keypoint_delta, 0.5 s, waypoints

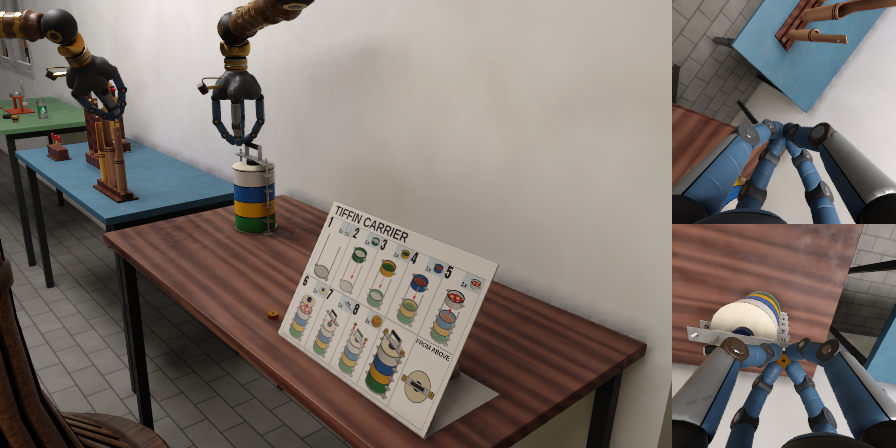R -257 344 1640, 0 100 1, -5 -1 100, 14, tips 0 -18 177, 17 0 178, 0 16 178, -17 -1 177. L -615 288 1721, 19 82 54, -64 -32 70, 0, tips 0 9 179, 12 -1 181, -1 -10 180, -13 0 180. Base. Camera 581, 0 34 94, 100 0 0

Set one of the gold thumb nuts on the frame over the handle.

R499510500500500513502500485t502520487i470499480m502473482r526500483 L500500500t500496498i490500495m499507496r507499496 B500501500
